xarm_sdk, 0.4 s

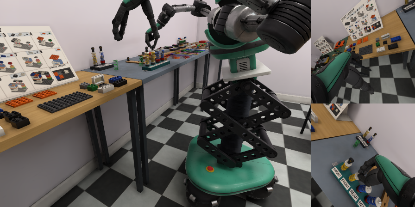R 501 -110 934, -1 0 -100, 99 13 -1, 3, tips 15 36 124, 24 54 125, 6 55 125, -10 42 56, -22 41 52. L 361 431 1021, -1 -1 -100, -98 -19 1, 96, tips 15 12 123, 21 -106 124, 4 -106 125, -13 -107 122, -28 -104 102. Base. Camera 139 951 1042, 29 -87 -41, -95 -30 -3
right.set_servo_cartesian([500.7, -110.1, 934.4, -179.5, -0.3, 97.6])
right.set_gripper_position(28)
right.move_thumb(14.6, 36.3, 124.4)
right.move_index(23.7, 53.7, 125.5)
right.move_middle(6.3, 55.0, 125.2)
right.move_ring(-9.6, 41.8, 56.5)
right.move_little(-21.7, 41.3, 51.6)
left.set_servo_cartesian([361.3, 431.2, 1021.4, 179.2, -0.3, -78.8])
left.set_gripper_position(850)
left.move_thumb(15.1, 12.0, 123.1)
left.move_index(21.1, -105.7, 124.2)
left.move_middle(4.0, -106.2, 125.3)
left.move_ring(-12.5, -106.9, 121.6)
left.move_little(-28.1, -104.4, 102.2)
base.move(0.0, 0.0, 0.0)

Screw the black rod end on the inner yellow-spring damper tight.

right.set_servo_cartesian([503.0, -110.5, 934.0, -179.8, 0.2, 44.5])
right.set_gripper_position(0)
right.move_thumb(16.0, 43.3, 122.4)
right.move_index(23.3, 49.7, 124.0)
right.move_middle(5.7, 52.1, 123.8)
right.move_ring(-10.2, 42.3, 56.0)
right.move_little(-21.5, 41.7, 51.2)
left.set_servo_cartesian([361.5, 431.5, 1021.0, 179.2, -0.4, -78.8])
